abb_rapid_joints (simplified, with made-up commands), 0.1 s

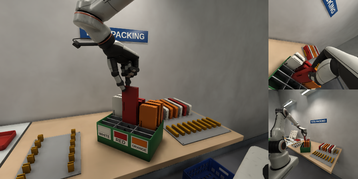R joints -22 23 90 -73 100 69, 612 59 266, -15 -16 -98, 35 -93 9, 4, tips 21 50 176, 22 85 178, 10 64 90, -15 61 80, -31 59 73. Torso joints 542. Base. Camera 146 399 395, 74 -63 -24, -64 -77 2
MoveAbsJ [-22.3,22.7,90.2,-73.1,100.1,69.1], v10, fine, tool0;
g_MoveTo 3.5;
Set_thumb [21.4,49.5,176.3];
Set_index [22.1,85.1,178.0];
Set_middle [9.5,63.6,89.5];
Set_ring [-14.7,60.6,79.9];
Set_little [-31.1,59.2,72.7];
Set_torso [541.6];
Set_base [0.0,0.0,0.0];

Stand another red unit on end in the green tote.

MoveAbsJ [-22.4,24.0,92.4,-72.2,96.9,73.1], v200, fine, tool0;
g_MoveTo 0.5;
Set_thumb [24.3,75.3,167.3];
Set_index [26.3,59.2,168.1];
Set_middle [9.4,63.6,89.7];
Set_ring [-15.0,60.9,79.3];
Set_little [-30.4,59.1,72.8];
Set_base [-0.1,0.1,0.0];
